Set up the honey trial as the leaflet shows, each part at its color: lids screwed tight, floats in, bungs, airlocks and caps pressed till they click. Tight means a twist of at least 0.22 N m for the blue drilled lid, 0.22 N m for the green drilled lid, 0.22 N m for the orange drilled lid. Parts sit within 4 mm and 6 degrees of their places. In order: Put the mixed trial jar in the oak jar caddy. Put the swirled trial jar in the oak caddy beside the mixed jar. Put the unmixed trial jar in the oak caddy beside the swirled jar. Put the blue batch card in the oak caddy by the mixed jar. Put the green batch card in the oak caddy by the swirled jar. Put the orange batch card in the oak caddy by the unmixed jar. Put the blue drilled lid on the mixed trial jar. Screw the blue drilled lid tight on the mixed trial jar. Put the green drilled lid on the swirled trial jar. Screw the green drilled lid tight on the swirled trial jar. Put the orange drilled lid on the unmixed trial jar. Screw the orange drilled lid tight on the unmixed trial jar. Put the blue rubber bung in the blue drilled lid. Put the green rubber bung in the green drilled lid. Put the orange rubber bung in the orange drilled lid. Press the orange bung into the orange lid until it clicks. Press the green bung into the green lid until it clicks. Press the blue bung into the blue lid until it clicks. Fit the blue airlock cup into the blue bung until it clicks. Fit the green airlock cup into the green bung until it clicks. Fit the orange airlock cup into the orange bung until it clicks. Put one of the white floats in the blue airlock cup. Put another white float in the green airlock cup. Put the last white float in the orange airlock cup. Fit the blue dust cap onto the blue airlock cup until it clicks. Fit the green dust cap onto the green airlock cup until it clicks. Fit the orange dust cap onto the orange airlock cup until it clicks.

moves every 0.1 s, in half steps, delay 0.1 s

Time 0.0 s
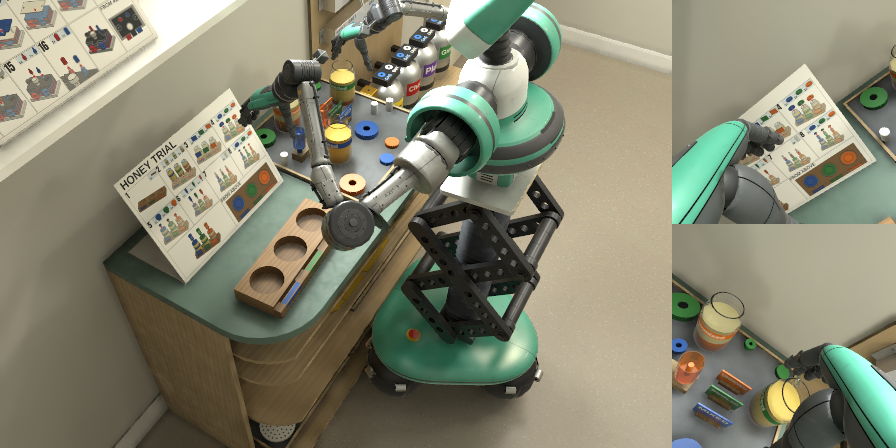C548 R508768647500600500415500552096t515488623i521606624m504606625r487607622l472604602e597751676 L460743548500600501585500447096t515512623i521394624m504394625r488393622l472396602e503743469

hold
R500492500e498504494 L502492499
R502476499e497504484 L502476499e503476497
R502460499501500502500e497494479 L502458499501500502500e506460498
R502450499e495486476 L502450499e503454500
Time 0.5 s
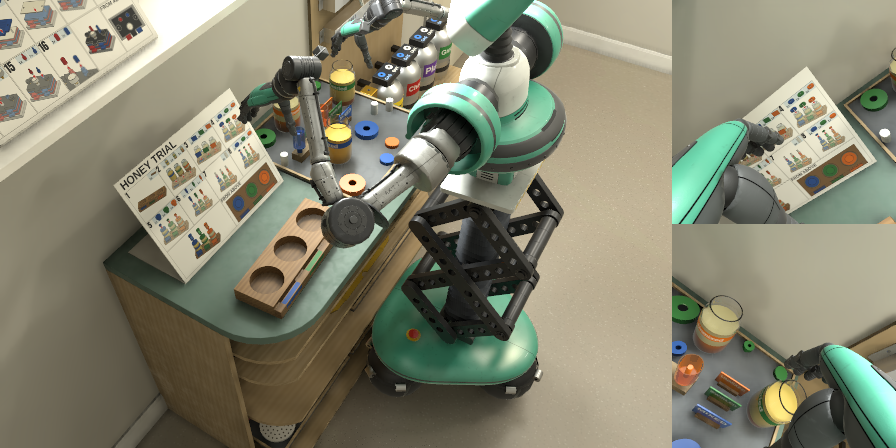C548 R508763647500600500415500552096t515488623i521606624m504606625r487607622l472604602e596751674 L460737548500600501585501447096t515512623i521394624m504394625r488393622l472396602e503739468

R502450499e492484475 L502452499e501456504
R500456500e495484476 L500456500e501460504
R498470501499500498500e499486474 L498468501e506462500
R498488501e503498476 L497486503499500498500e507472496
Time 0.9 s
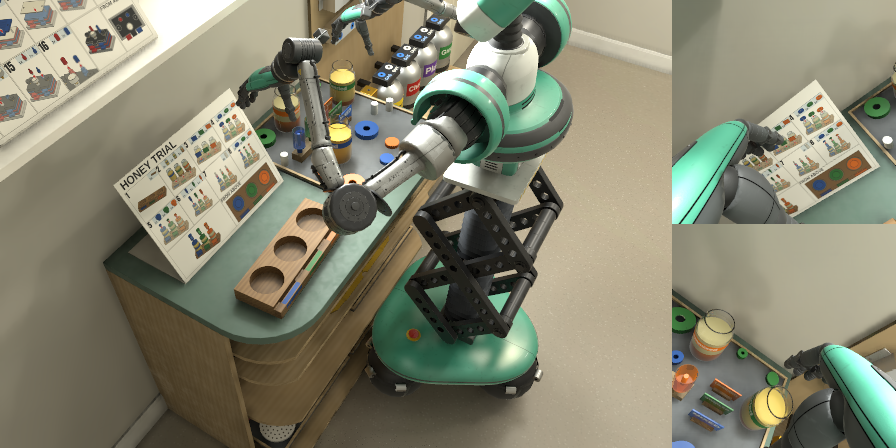C548 R508753647500600499415500552096t515488623i521606624m504606625r487607622l472604602e595748668 L460728548500600501585501447096t515512623i521394624m504394625r488393622l472396602e504730469

Re501506486
hold
hold
L500498500
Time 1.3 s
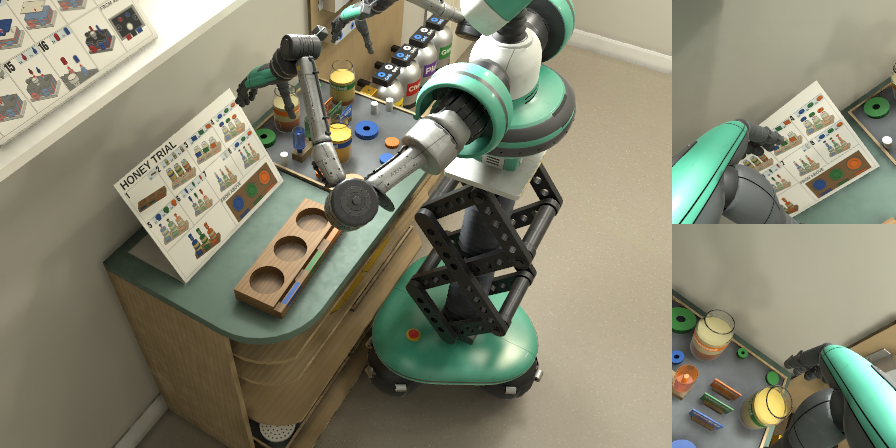C548 R508753647500600499415501552096t515488623i521606624m504606625r487607622l472604602e595748666 L460728548500600500585500447096t515512623i521394624m504394625r488393622l472396602e504728469

hold
B499502504
B497508515
B494516528
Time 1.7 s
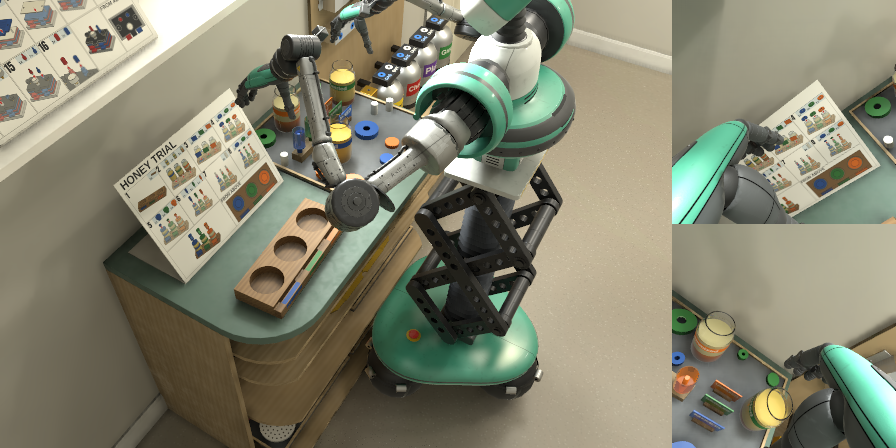C548 R506754645500600499414501550096t515488623i521606624m504606625r487607622l472604602e592748665 L460728545500600500586500449096t515512623i521394624m504394625r488393622l472396602e506728465

B491523541
B489529552
B486533561
B484537568
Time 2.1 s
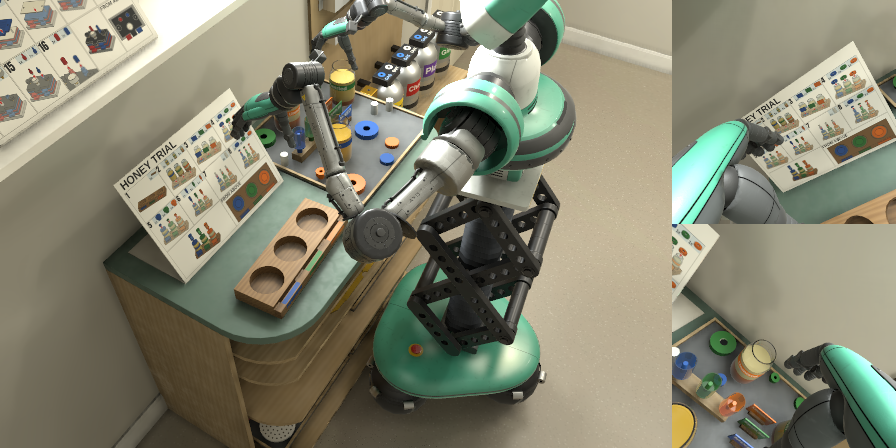C548 R491753617500600499407501537096t515488623i521606624m504606625r487607622l472604602e574748651 L461728511500600500593500463096t515512623i521394624m504394625r488393622l472396602e519728440

B483539573
B483540574
B483540574
B484539571
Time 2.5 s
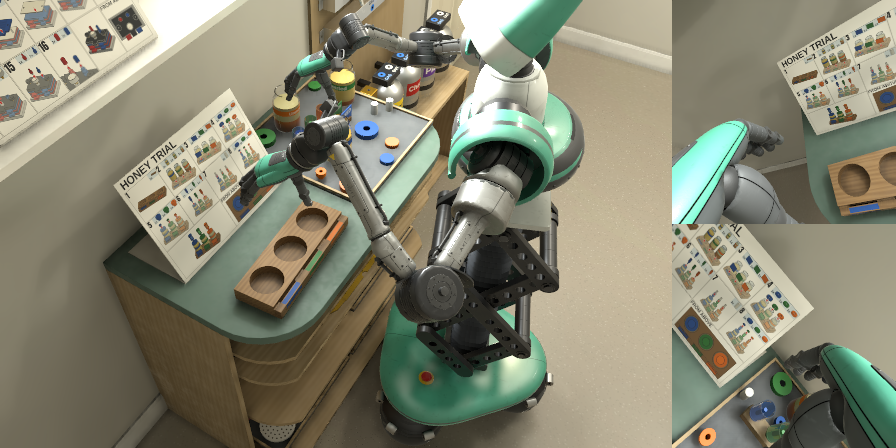C548 R479753574501600500401501515096t515488623i521606624m504606625r487607622l472604602e552748625 L473728465500600501599500484096t515512623i521394624m504394625r488393622l472396602e544728408

B486535564
B488530555
R501500507 B490525546
B493519534
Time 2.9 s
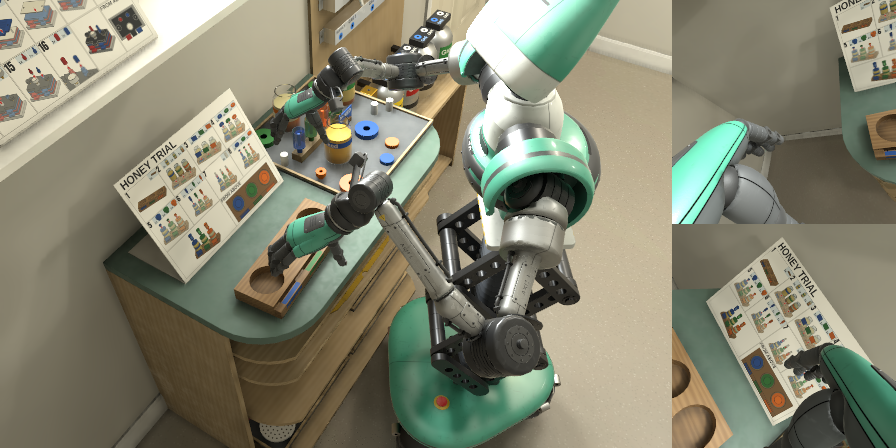C548 R476753539500600500400500498096t515488623i521606624m504606625r487607622l472604602e539748603 L489728430500600501600500501096t515512623i521394624m504394625r488393622l472396602e569728387

B496511520
hold
hold
hold
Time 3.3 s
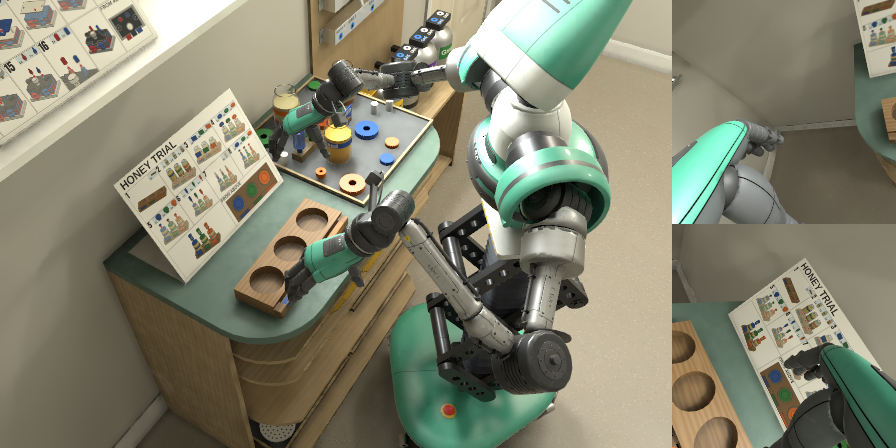C548 R476753533500600500400500495096t515488623i521606624m504606625r487607622l472604602e537748598 L493728424500600501600500505096t515512623i521394624m504394625r488393622l472396602e574728384

hold
hold
hold
hold
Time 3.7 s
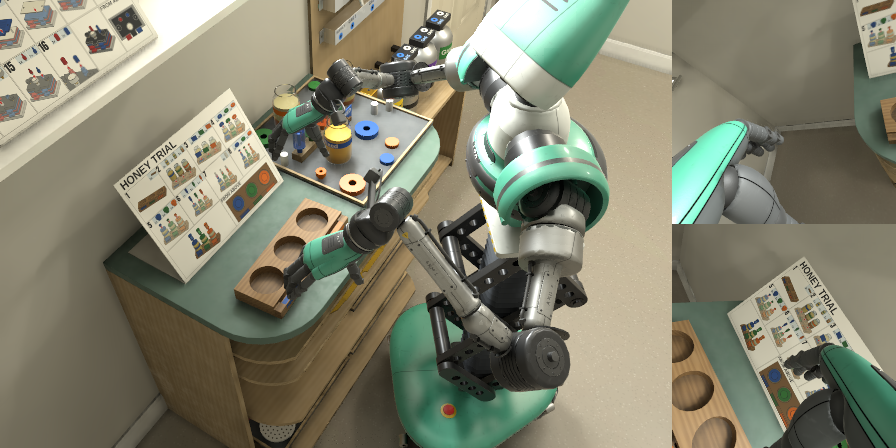C548 R476753533500600500400500495096t515488623i521606624m504606625r487607622l472604602e537748598 L493728424500600501600500505096t515512623i521394624m504394625r488393622l472396602e574728384

Ri501500500r500487501l500497502
Ri502500500m501500500r500460494l502476507
Rm502500500r502439468l506444494
Ri502500500m502500500r503449451l507439465
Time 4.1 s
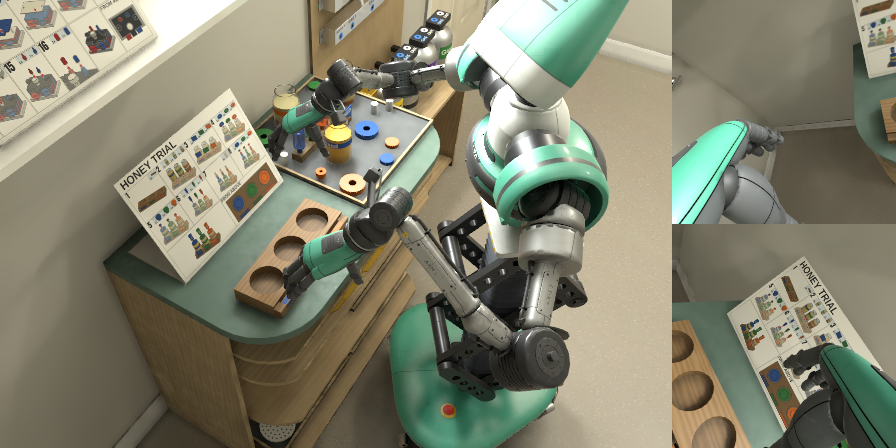C548 R476753533500600500400500495096t515488623i523605624m505606625r487565614l474576609e537748598 L492728425500600500600500504096t515512623i521394624m504394625r488393622l472396602e574728384

Rr502475453l504462454
Rr501495474l501490464
Rl500500488
Rt500501500i500497501m500499500r500500497l501501495
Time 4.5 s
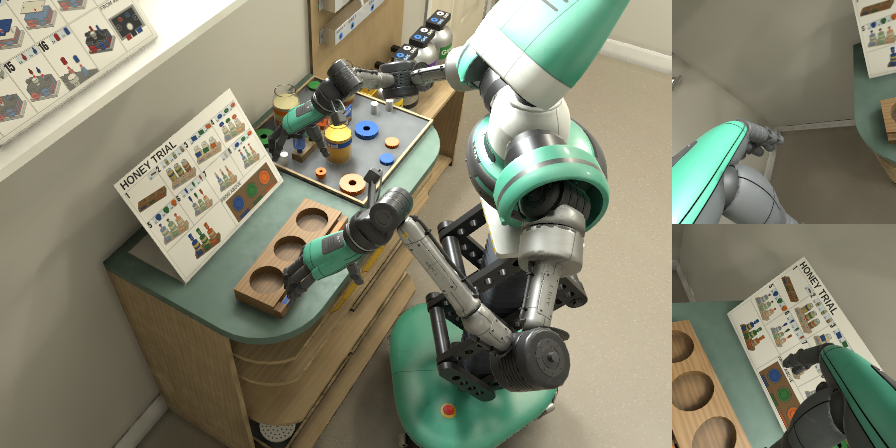C548 R476753533500600500400500495096t515488623i524605624m506606625r490540567l478538562e537748598 L492728424500600500600500504096t515512623i521394624m504394625r488393622l472396602e574728384

R504490510t500506501i500492501m500493500 L508512491500496500500
R508478525t500510501m500489500 L519530476500488500500
R516482542500502500500i500495500m500495500 L525544468500482500500e559508488
R520496557500506500500i500497500m500495500 L528552462498480501500e545546506
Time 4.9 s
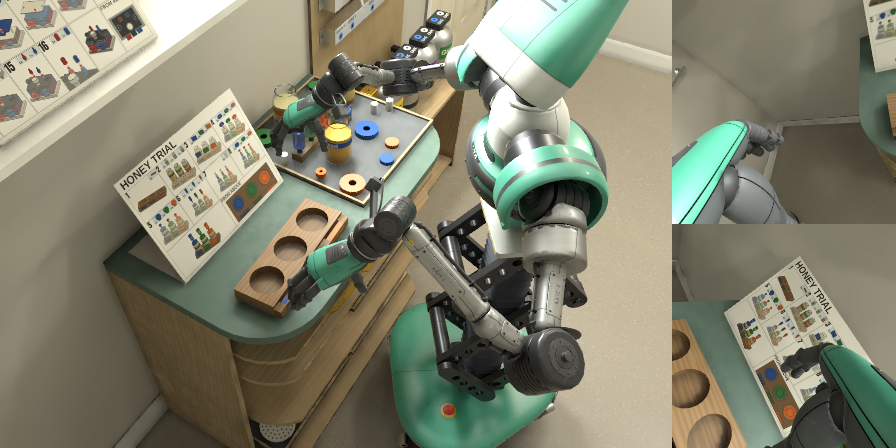C548 R478750538500600500400500496086t515497624i524597625m506597625r490540566l479539560e539747602 L495734420500600501599500513096t515512623i521394624m504394625r488393622l472396602e582728382

R521506567500506500500t500507501i500496500m500497500l500500499 L530558458500478500500e540574518
R525518587500506500500t500501500i500499500m500498500 L536568447499474498500e551582527
R530530607500508500500 L544578438499468498500
R534536611500510500500t500497500 L550580432499466498500
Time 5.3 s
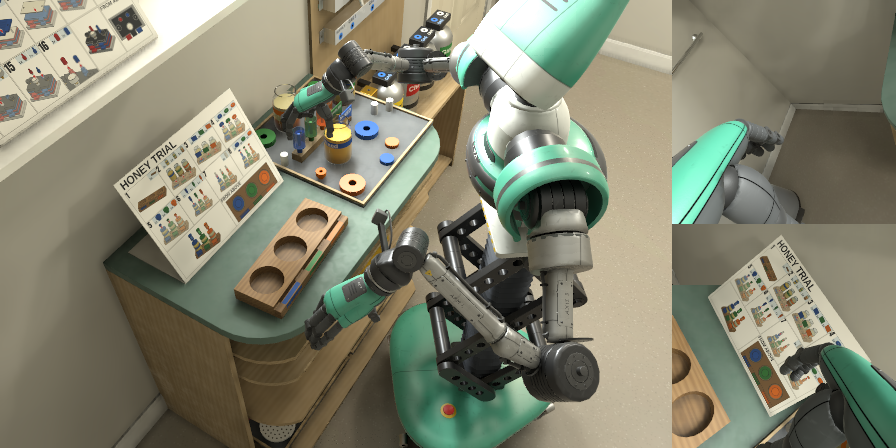C548 R483754557500600499400500501080t515500624i524595625m506595625r490540566l479539559e555746617 L503749409499600501595500532096t515512623i521394624m504394625r488393622l472396602e594745388

R535536607502510499500 L550574435497468500500
R531532596502508499500 L542568442496472498500
R523530578502506499500e585460540 L533560453497476497500
R521530567500506500500e573514508 L524554460499478498500
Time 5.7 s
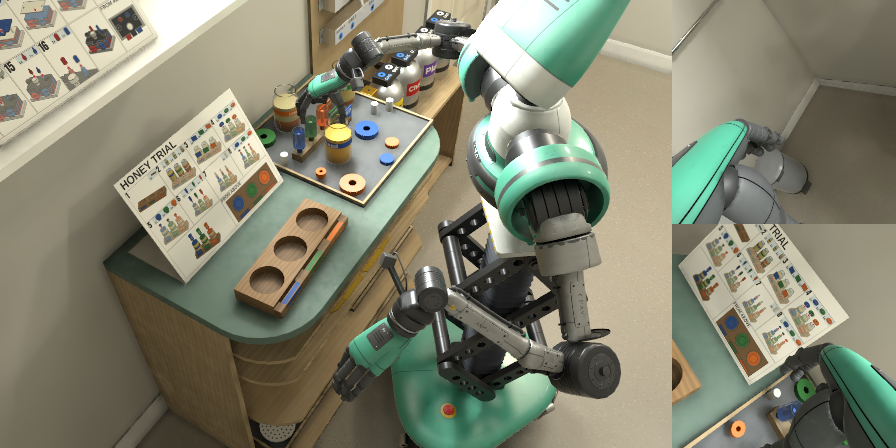C548 R490762577500600500400500507082t515498625i524595625m506596625r490540566l479539559e576736630 L512764396500600501586500551096t515512623i521394624m504394625r488393622l472396602e608756396

R522532571500508500500e573552486 L521552466500482500500
R527544588502508499500e581562474 L516552476499486498500
R531552596502508499500e583554470 L511546485497490500500
R526556578502508499500e567538473 L508534493
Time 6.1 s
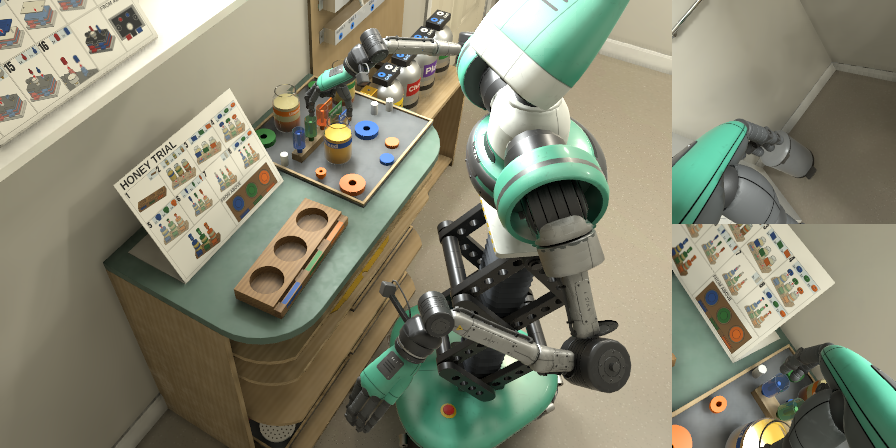C548 R495770595500600499401500512082t515498625i524595625m506596625r490540566l479539559e594748625 L515775391500600500580500561096t515512623i521394624m504394625r488393622l472396602e614760401

R517548549503506500500 L503520497500498500500
R507534523
R501522507502502499500
hold
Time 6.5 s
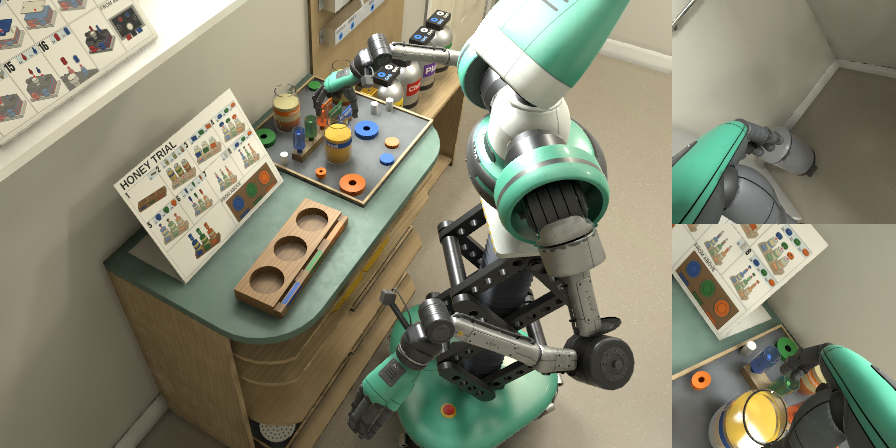C548 R497778602500600500401500515082t515498625i524595625m506596625r490540566l479539559e600751622 L516778390500600500579500561096t515512623i521394624m504394625r488393622l472396602e615760402

hold
hold
hold
R504518502
R507538505
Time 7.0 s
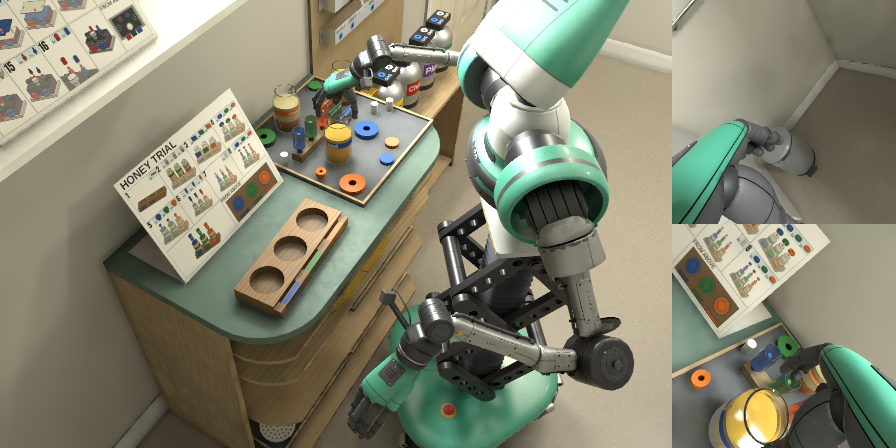C548 R497780602500600500401500515082t515498625i524595625m506596625r490540566l479539559e601752622 L516777390500600500579500561096t515512623i521394624m504394625r488393622l472396602e615760402

R505544503
R503540500
R500524500
R500508500
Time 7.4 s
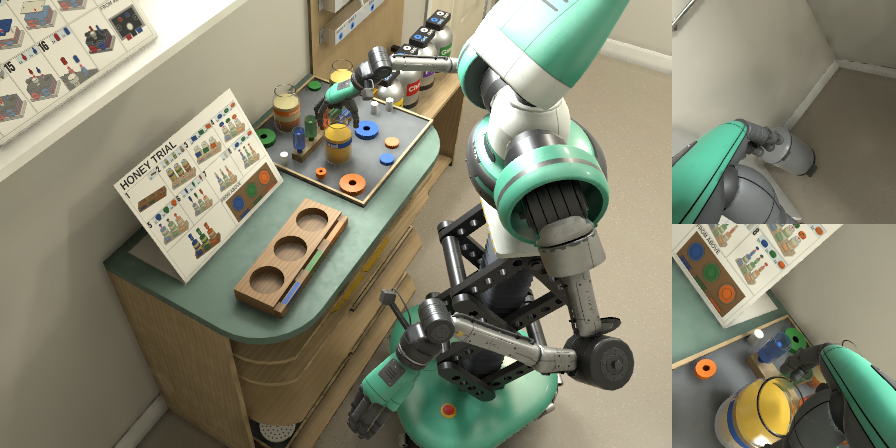C548 R498788603500600500401500515082t515498625i524595625m506596625r490540566l479539559e603754620 L516777390500600500579500561096t515512623i521394624m504394625r488393622l472396602e615760402

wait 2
Rt500502500i500498500m500497500
Rt500507500i500492500m500492500
Rt500511500i500488500m500488500
Rt500510500i500489500m500488500
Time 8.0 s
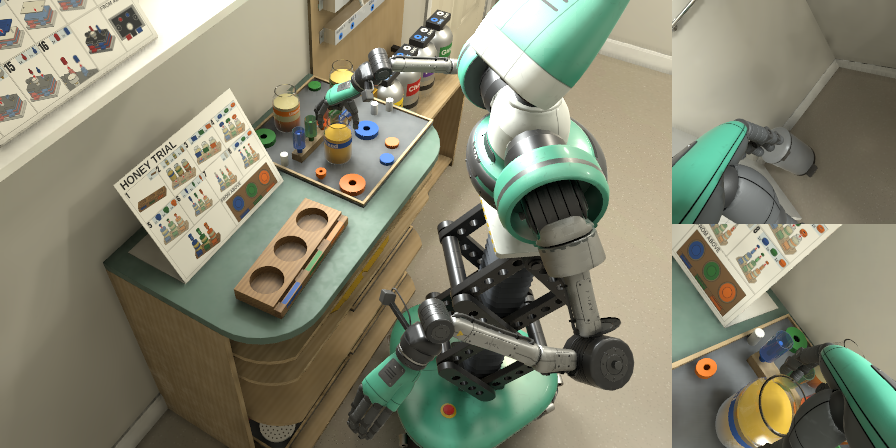C548 R498788602500600500401500515073t515502625i524590626m506590625r490540566l479539559e604754620 L516777390500600500579500561096t515512623i521394624m504394625r488393622l472396602e615760402

Rt500510500i500489500m500488500
Rt500509500i500501500m500496500
Rt500507500i499496500m500496499
Rt502527496i499487499m500487497r500501498l500500498
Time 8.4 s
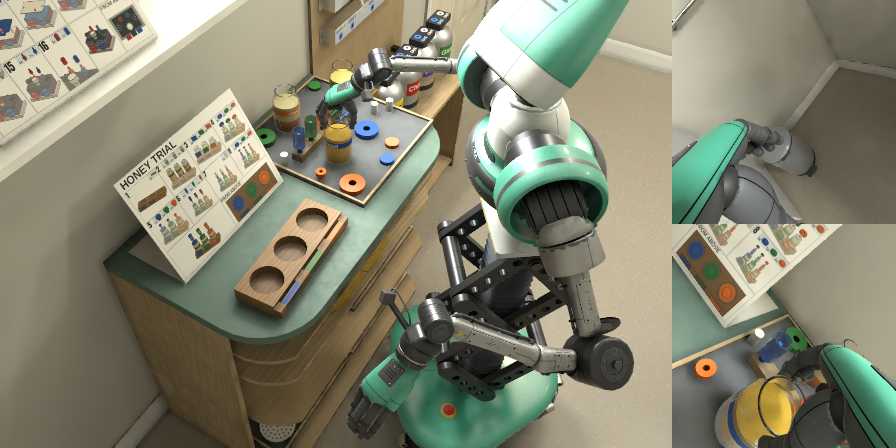C548 R498788603500600500401500515058t515510625i524583626m506583626r490540566l479539559e604754620 L516777390500600500579500561096t515512623i521394624m504394625r488393622l472396602e615760402

Rt504545487i498475496m500477493r500500497l501500497
Rt505550484i498473495m500474492
Rt505551482i497470493m499472491r500500497l501501497
Rr500500497
Rm499472491l500501498
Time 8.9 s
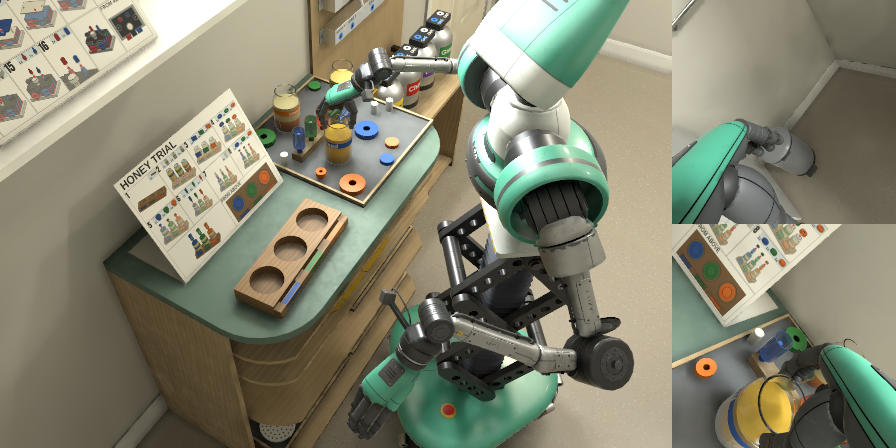C548 R498788603500600500401500515055t515512625i524582626m506582625r490540562l479540556e604754620 L516777390500600500579500561096t515512623i521394624m504394625r488393622l472396602e615760402

Rt505551481r500500497l500500498
hold
R499496498r500501497l500501498
R498476494
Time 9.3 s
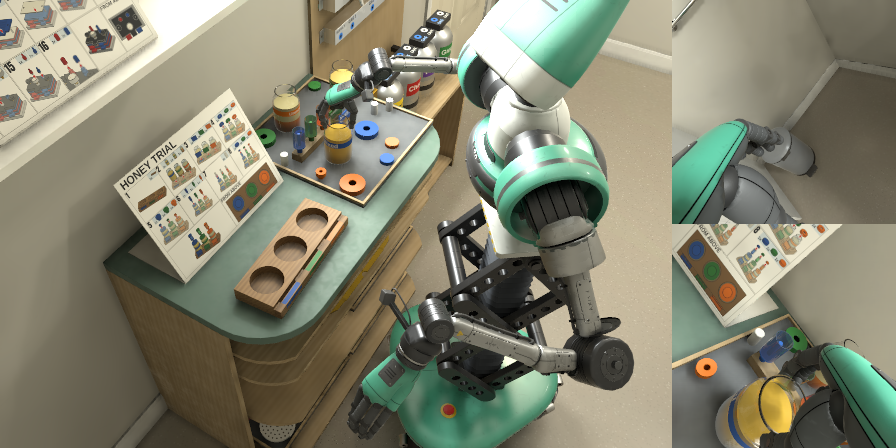C548 R498788602500600500401500515055t515512625i524582626m505581625r490540559l478540553e603754620 L516777390500600500579500561096t515512623i521394624m504394625r488393622l472396602e615760402

R495456488
R487446467500496500500i498471493r500501499l500501499
R478446442500492500500t505550482r500501499
R470454417498490501500
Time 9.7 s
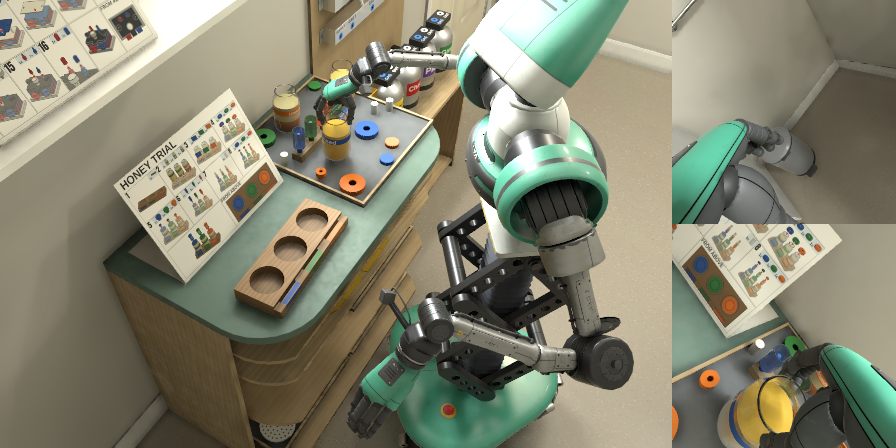C548 R495779595501600500401500512055t515512625i524582626m505581625r490541557l478542552e596751623 L516777390500600500579500561096t515512623i521394624m504394625r488393622l472396602e615760402

R465466403498488501500t505549483i497472494m500474492r500501499l500500499
R464476398500486500500
R461482398500486500500t505548484i498473494r500501499
R460484397498486501500
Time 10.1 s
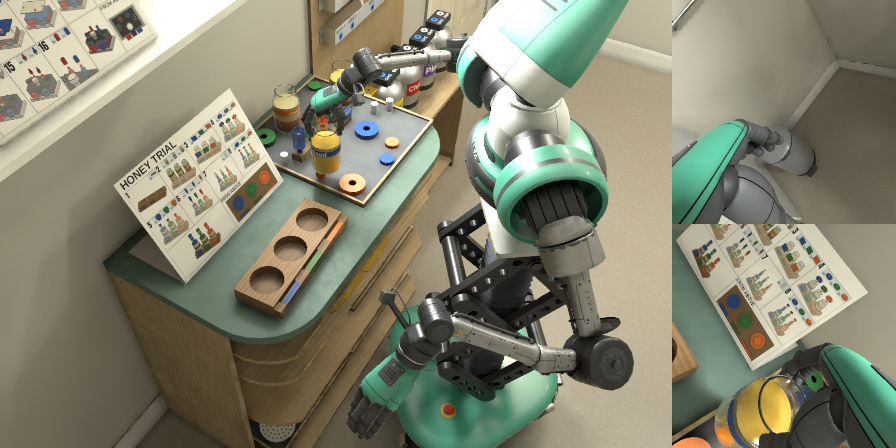C548 R488774574501600501400501503055t515512625i523582625m505581625r490542556l478542551e577748624 L515777390500600500579500561096t515512623i521394624m504394625r488393622l472396602e615760402

R460486394498486501500
R462488393498484501500
R463488391500484503500
R463488391500486503500t504547484i497474494m501475492
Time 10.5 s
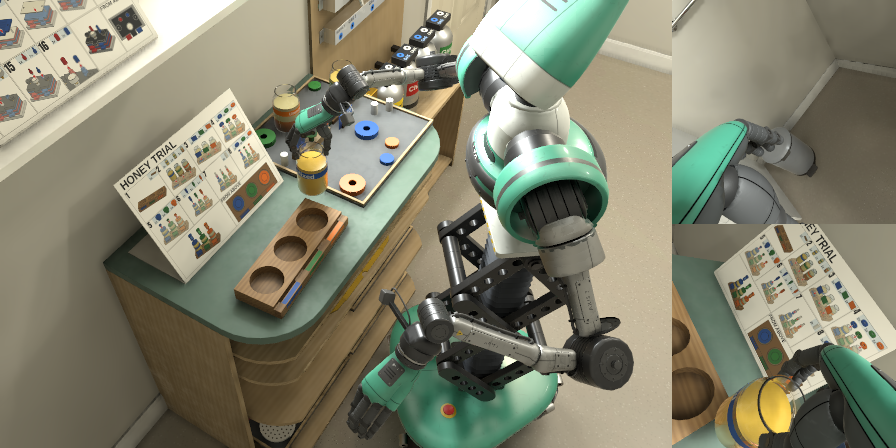C548 R479773551501600501400501491055t516511625i524582626m505581625r490543556l478542551e558756611 L515777390500600500579500561096t515512623i521394624m504394625r488393622l472396602e615760402

R463488394498486501500t504547485
R462490395498486501500
R463492394498486501500t504548484
R463492394498484501500
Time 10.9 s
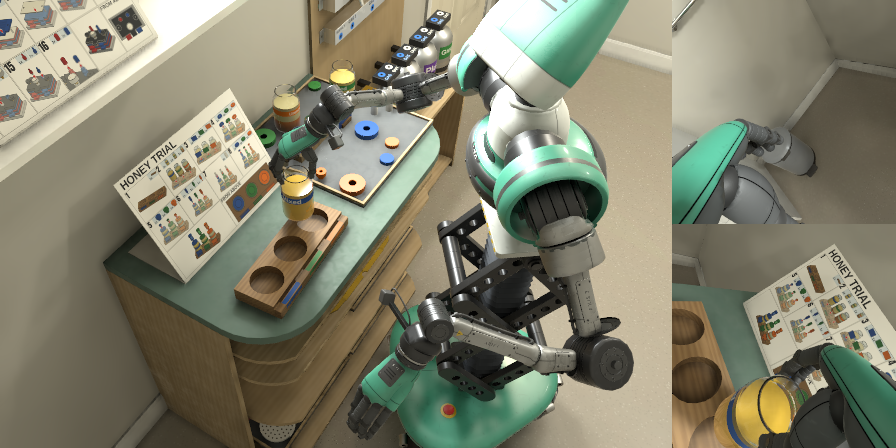C548 R471772528501600501402501481055t515511625i524581625m506581625r490543556l478542551e543758594 L515777390500600500579500561096t515512623i521394624m504394625r488393622l472396602e615760402

R463494394498486501500
R463496394498486501500
R463496397498486501500
R464498398498486501500
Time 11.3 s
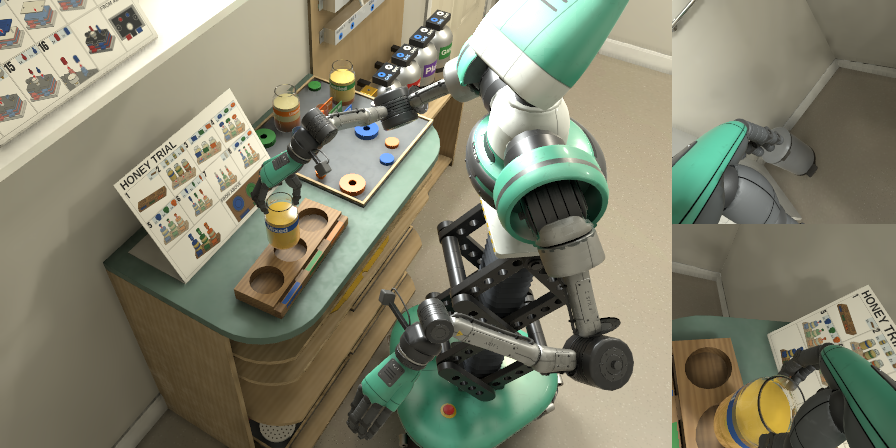C548 R462772505501600501404501470055t515511625i524581625m507581625r490543556l478542551e532756575 L515778390500600500579500561096t515512623i521394624m504394625r488393622l472396602e615760402

R465504403497486503500
R471510419497488503500
R479512439498492501500
R488512465
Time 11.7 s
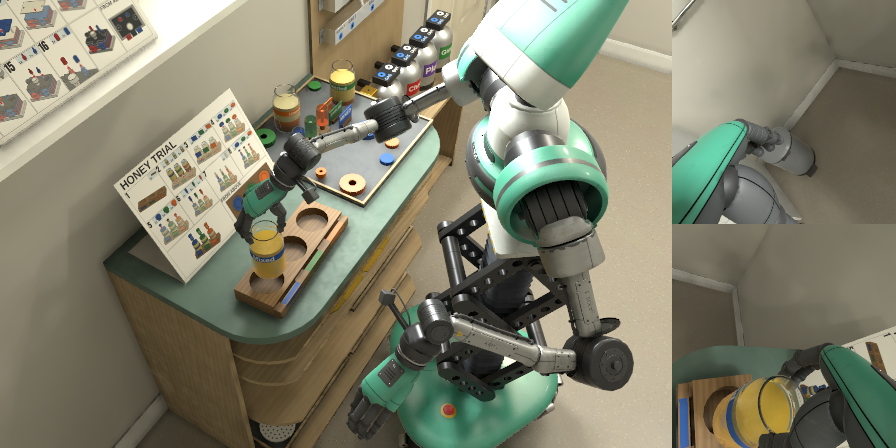C548 R456775488501600501407501462055t515511625i524581625m507581625r490543556l478542551e528751561 L515778390500600500579500561096t515512623i521394624m504394625r488393622l472396602e615760402

R495508486
R500504497
hold
hold
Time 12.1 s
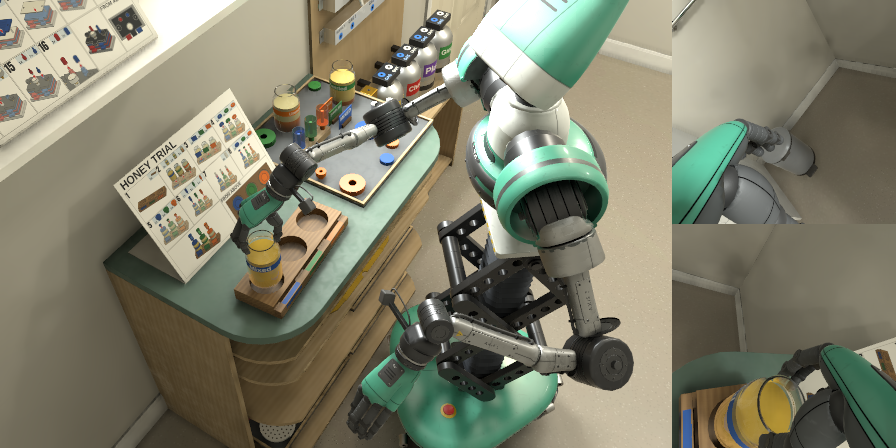C548 R455777485500600501407500462055t515511625i524581625m507581625r490543556l478542551e528751559 L515778390500600500579500561096t515512623i521394624m504394625r488393622l472396602e615760402

R500496500498500501500
hold
hold
hold
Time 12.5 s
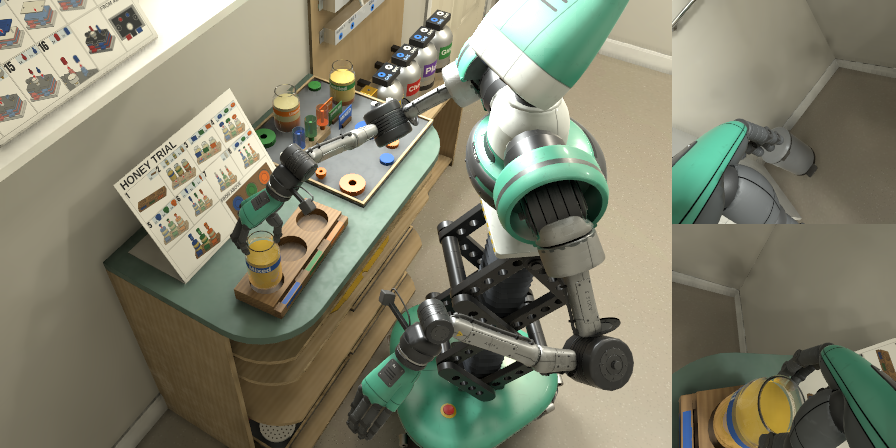C548 R455777485500600500407500462055t515511625i524581625m507581625r490543556l478542551e528752560 L515778390500600500579500561096t515512623i521394624m504394625r488393622l472396602e615760402

hold
R503492500
hold
R503492500
hold
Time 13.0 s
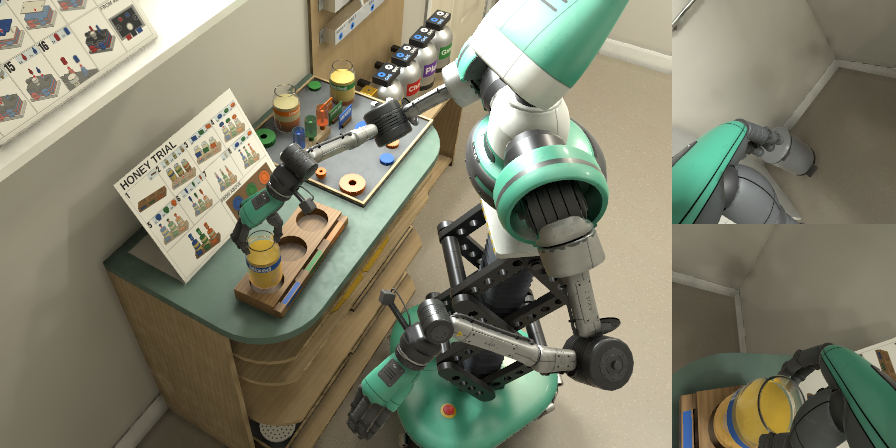C548 R455776485500600500407500462055t515511625i524581625m507581625r490543556l478542551e528752560 L515778390500600500579500561096t515512623i521394624m504394625r488393622l472396602e615760402

hold
hold
R500508500502500499500
R500522500
R502526499
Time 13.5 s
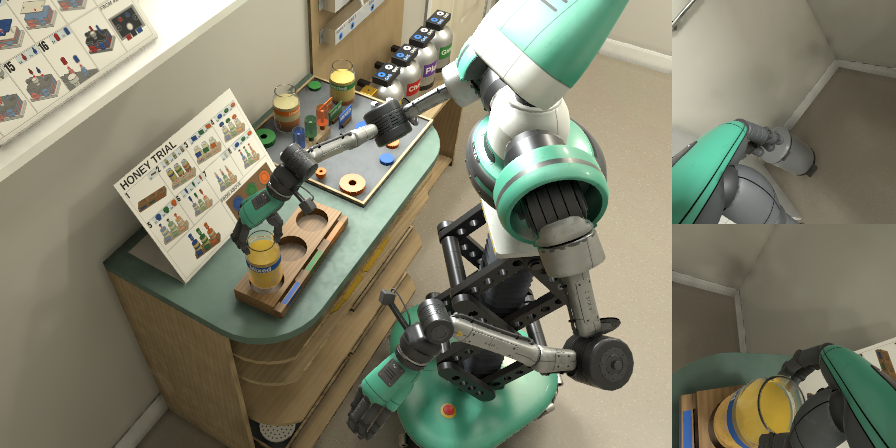C548 R455778485500600501407501462055t515511625i524581625m507581625r490543556l478542551e529752559 L515778390500600500579500561096t515512623i521394624m504394625r488393622l472396602e615760402

R501524502
R501524502
R501522502
R502510499
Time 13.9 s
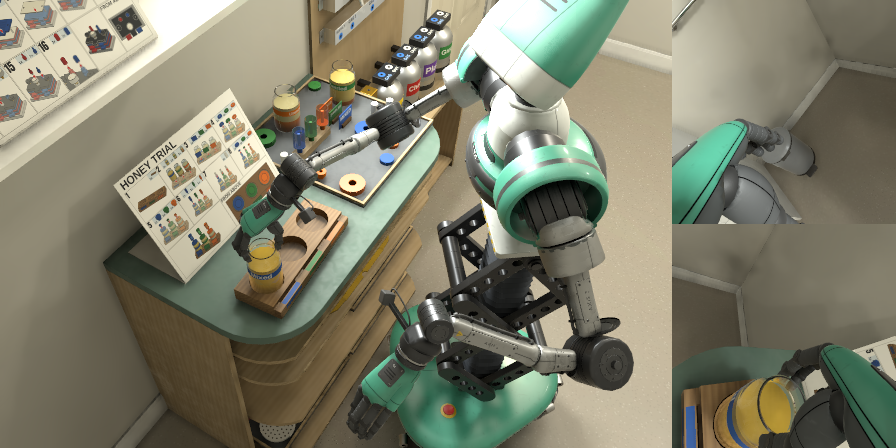C548 R455785485500600501407501462055t515511625i524581625m507581625r490543556l478542551e530754559 L515778390500600500579500561096t515512623i521394624m504394625r488393622l472396602e615760402

hold
hold
hold
R501500502t502526495i499487498m499487497
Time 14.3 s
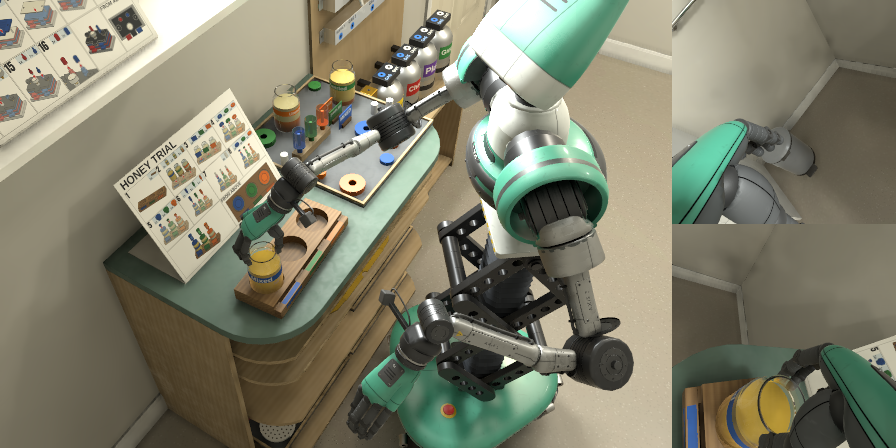C548 R455786485500600501407501462055t515511625i524581625m507581625r490543556l478542551e530755559 L515778390500600500579500561096t515512623i521394624m504394625r488393622l472396602e615760402

Rt501500500i500499500m500499500
Rt500499500i500501500m500501500
Rt499499500i500502500m500502500
R501498502t499499500i500502500m500502500
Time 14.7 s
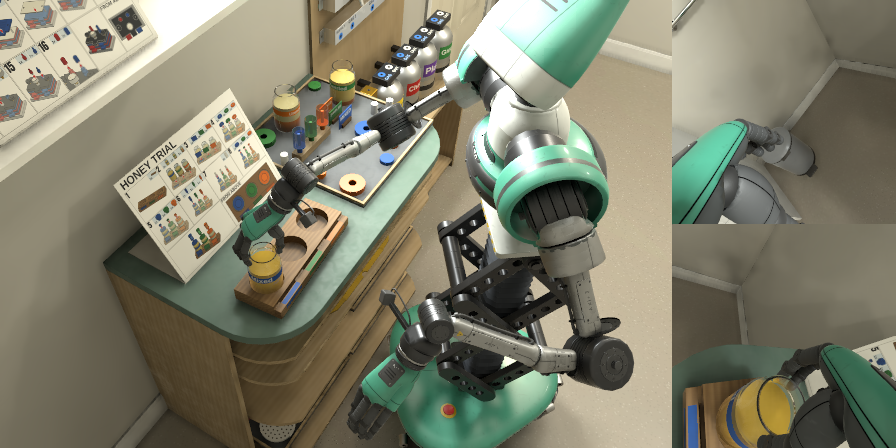C548 R455786485500600501408500462059t516508625i525583625m506583626r490543556l478542551e530755559 L516778390500600500579500561096t515512623i521394624m504394625r488393622l472396602e615760402

Rt500498500i500502500m500502500
Rt500493499i499508500m500507500r500500503l501499503
Rt500490499i499512500m500512500r500499504l500499503
Rt500491500i499513500m500513500r500498507l501498506
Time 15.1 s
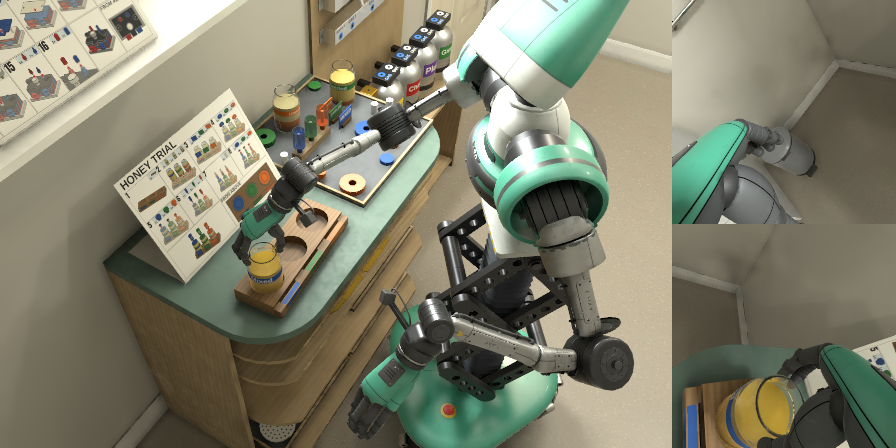C548 R455786485500600501407500462069t515504624i524589626m506588626r490542557l478541552e530755559 L516778390500600500579500561096t515512623i521394624m504394625r488393622l472396602e615760402

Rt500495500i500506500m500507500l500499504
Ri500500499m500501500r500500504l500500503
Rt500501500i500497500r500500502l500500502
Rr500500502
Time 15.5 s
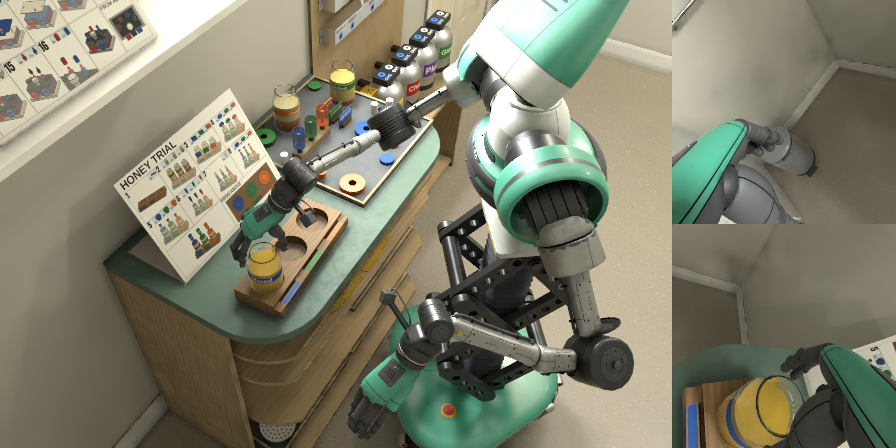C548 R455786485500600501407501462083t515498624i524596625m506596626r490541564l478540558e530755559 L516778390500600500579500561096t515512623i521394624m504394625r488393622l472396602e615760402

hold
Rr500500502l500500501
hold
hold
Rl501499501
hold
R500500500
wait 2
R501474502
R505450509
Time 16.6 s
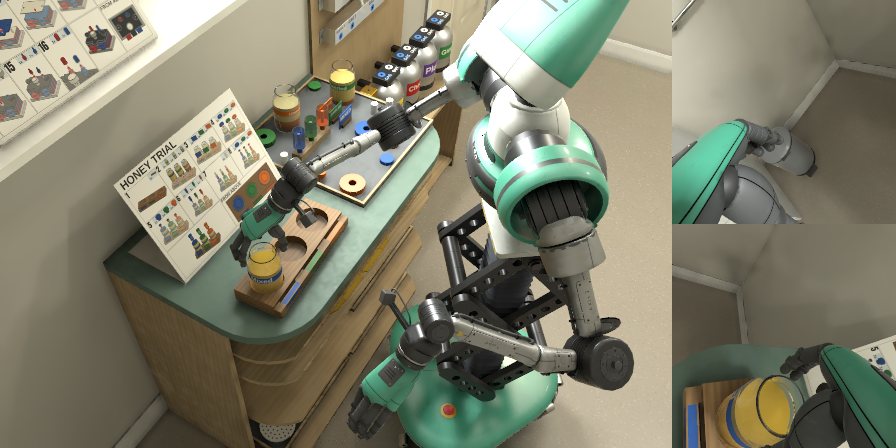C548 R455786485500600501407501462083t515498624i524595625m506596626r490541566l479539560e530754559 L516778390500600500579500561096t515512623i521394624m504394625r488393622l472396602e615760402

R510448536500504500500
R518460569500510500500e503502556
R525470598500516500500
R529476618500518497500
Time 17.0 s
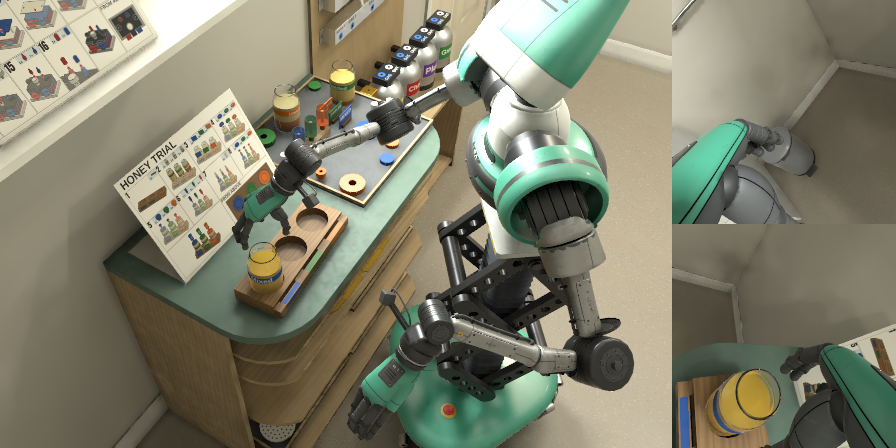C548 R458776496500600501406500467083t515498624i524595625m506596626r490541566l479539560e531755570 L516778390500600500579500561096t515512623i521394624m504394625r488393622l472396602e615760402

R534482627500520497500
R533484628502520499500
R533488628502520499500
R533490628500522497500
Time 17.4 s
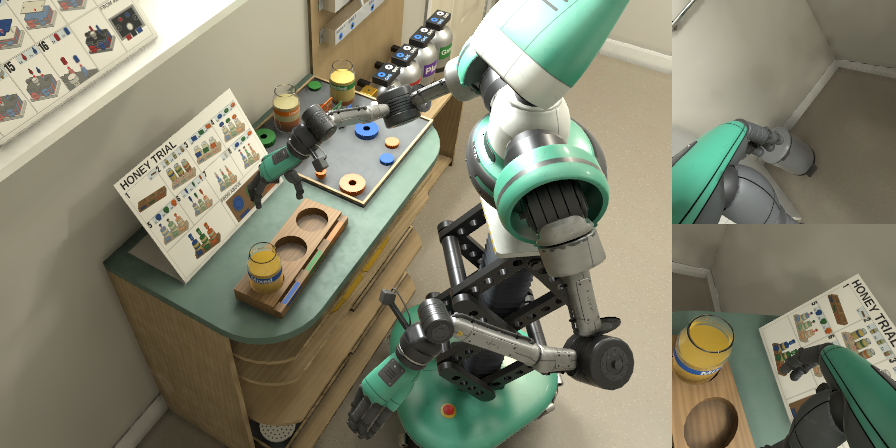C548 R465772523500600500402500481083t515498624i524595625m506596626r490541566l479539560e540758590 L516778390500600500579500561096t515512623i521394624m504394625r488393622l472396602e615760402

R534492630502522499500
R534492630500520500500
R534494630500520500500e568478587
R533494628502520499500
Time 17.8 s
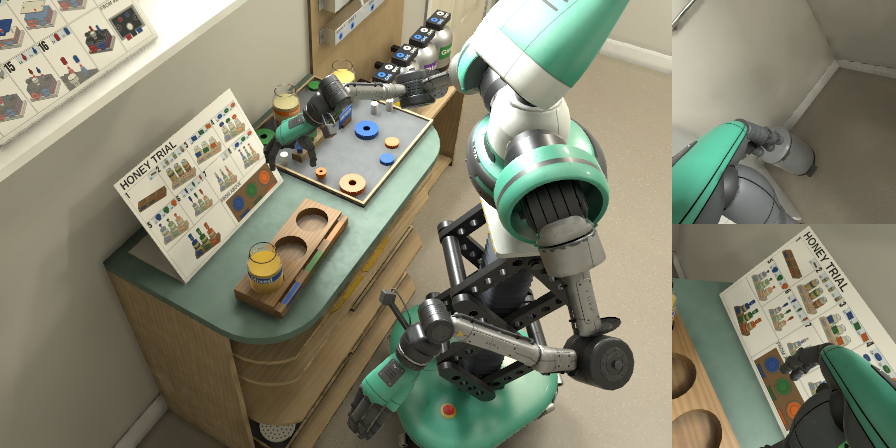C548 R472770551499600500400499497083t515498624i524595625m506596626r490541566l479539560e554756609 L516778390500600500579500561096t515512623i521394624m504394625r488393622l472396602e615760402

R531496630502522499500
R532498631500522497500
R533498628500520497500
R534498627500520500500
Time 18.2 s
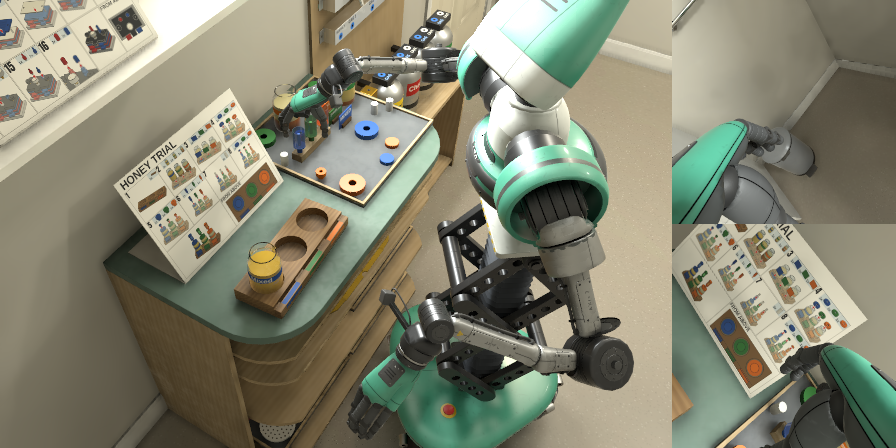C548 R479770579500600500401500513083t515498624i524595625m506596626r490541566l479539560e572747624 L516777390500600500579500561096t515512623i521394624m504394625r488393622l472396602e615760402

R534500627501520502500e583480525
R533504625502520499500e572508503
R531506627502522499500e562520491
R531508630502522499500
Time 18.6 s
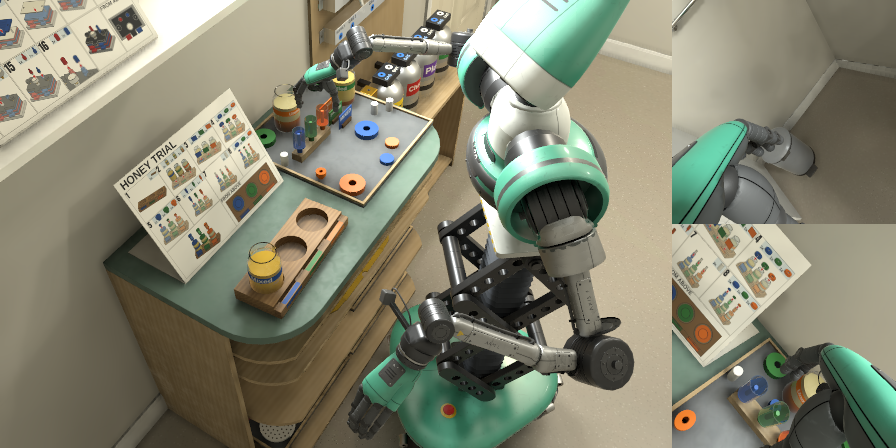C548 R486770606500600499404500527083t515498624i524595625m506596626r490541566l479539560e589747626 L516777390500600500579500561096t515512623i521394624m504394625r488393622l472396602e615760402

R534508630502522499500
R533510628502522499500
R533512628502520499500
R533516628502520499500
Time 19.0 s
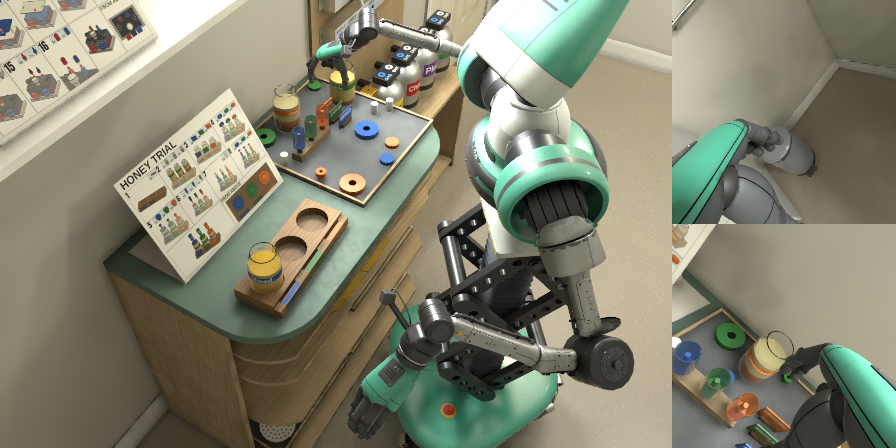C548 R493771634500600500409500542083t515498624i524595625m506596626r490541566l479539560e596751623 L516777390500600500579500561096t515512623i521394624m504394625r488393622l472396602e615760402

R533518625500522500500e511500498
R532520618500520500500
R526522597502516499500
R517522571503512500500
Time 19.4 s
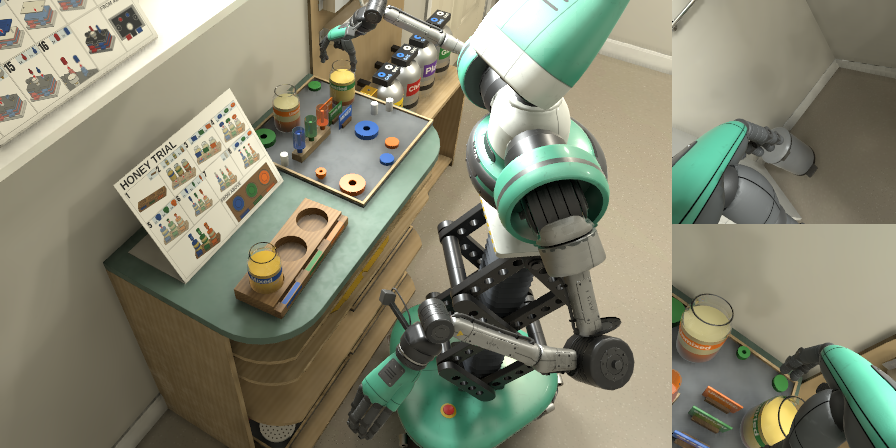C548 R500775660500600499416500555083t515498624i524595625m506596626r490541566l479539560e598750623 L516777390500600500579500561096t515512623i521394624m504394625r488393622l472396602e615760402

R510520542
R506516519
R502508506
hold
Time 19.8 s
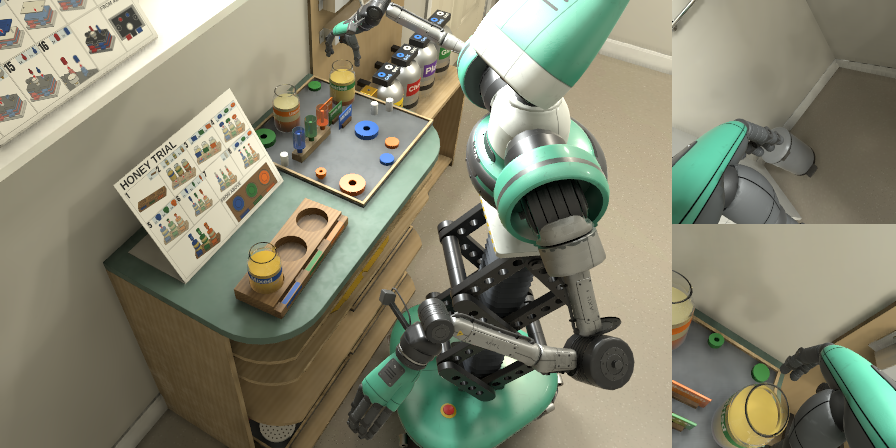C548 R502779669500600500419500558083t515498624i524595625m506596626r490541566l479539560e598751623 L516777390500600500579500561096t515512623i521394624m504394625r488393622l472396602e615760402

hold
hold
R499502498
hold
R497500500
